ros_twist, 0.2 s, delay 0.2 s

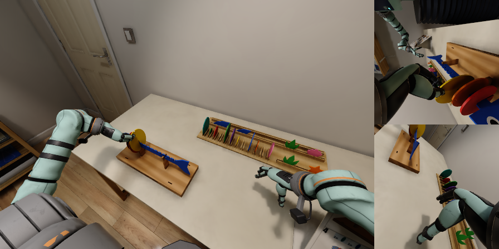R 421 -59 913, 0 0 -100, 64 77 0, 81, tips 13 -11 103, 18 88 105, 3 89 106. L 357 484 953, 71 -4 -71, 7 100 1, 1, tips 12 -32 105, 18 -46 105, 4 -45 105. Base. Head 30 37. Camera 123 45 1394, 62 40 -67, 50 -87 -5

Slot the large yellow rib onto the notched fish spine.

right_twist: {linear: {x: 0.000, y: 0.000, z: 0.000}, angular: {x: 0.00, y: 0.00, z: 0.00}}
right_gripper: {position: 0.081}
right_thumb: {thumb_x: 0.000, thumb_y: 0.000, thumb_z: 0.000}
right_index: {index_x: 0.000, index_y: 0.000, index_z: 0.000}
right_middle: {middle_x: 0.000, middle_y: 0.000, middle_z: 0.000}
left_twist: {linear: {x: -0.001, y: -0.004, z: -0.058}, angular: {x: 0.00, y: 0.00, z: 0.00}}
left_gripper: {position: 0.000}
left_thumb: {thumb_x: 0.007, thumb_y: -0.003, thumb_z: -0.004}
left_index: {index_x: 0.000, index_y: 0.000, index_z: 0.000}
left_middle: {middle_x: 0.000, middle_y: 0.000, middle_z: 0.000}
cmd_vel: {linear: {x: 0.000, y: 0.000}, angular: {z: 0.00}}
head: {pan: 0.00, tilt: 0.00}
